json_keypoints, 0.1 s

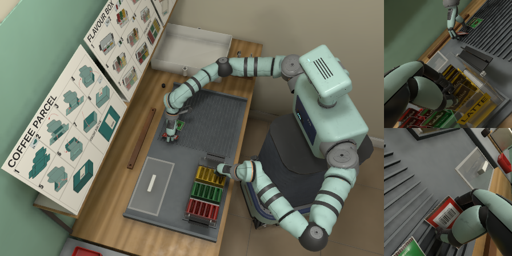R 662 -176 26, -7 -13 -99, 47 87 -15, 20, tips 14 27 102, 18 56 104, 3 61 104. L 506 101 116, -2 -9 -100, -83 56 -3, 0, tips 12 -33 105, 17 -45 105, 4 -44 106. Base. Camera 781 581 1343, -14 -50 -85, -97 23 2
{"right": {"points": [670.2, -160.4, 144.3, 652.5, -193.7, 28.7, 671.0, -159.0, 22.7], "thumb": [13.6, 26.5, 102.5], "index": [17.7, 56.3, 103.7], "middle": [3.0, 61.5, 104.2]}, "left": {"points": [508.7, 112.2, 235.4, 498.1, 107.1, 115.6, 514.6, 95.8, 116.2], "thumb": [12.3, -33.4, 104.6], "index": [17.2, -45.2, 104.8], "middle": [3.6, -44.3, 105.8]}, "base": [0.0, 0.0, 0.000]}

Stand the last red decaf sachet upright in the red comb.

{"right": {"points": [671.8, -157.4, 144.4, 653.1, -191.6, 29.1, 671.7, -156.6, 22.7], "thumb": [13.3, 25.0, 103.0], "index": [17.7, 56.8, 104.0], "middle": [3.0, 58.5, 105.2]}, "left": {"points": [502.2, 99.0, 233.2, 495.3, 101.5, 113.0, 511.8, 90.2, 113.5], "thumb": [11.8, -42.4, 101.6], "index": [16.9, -41.1, 103.4], "middle": [3.8, -40.3, 103.9]}, "base": [0.1, -0.1, 0.000]}
